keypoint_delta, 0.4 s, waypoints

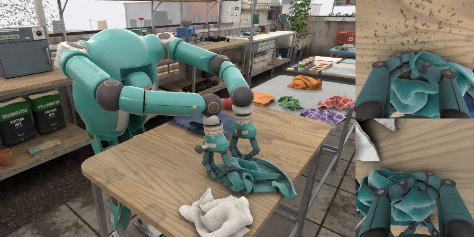R 130 499 691, 14 98 -15, -66 20 72, 0, tips 0 -8 139, 12 9 142, -12 8 142. L 239 504 798, 11 99 -6, 82 -12 -55, 2, tips 0 8 139, 12 -12 142, -12 -12 142. Base. Camera 1317, 0 39 92, 100 1 0

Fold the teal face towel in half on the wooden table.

R499501500505498496505499495t500507498i500494499m500493498 L502501500500500498508500493t500494499i500508499m500507499 B500500500
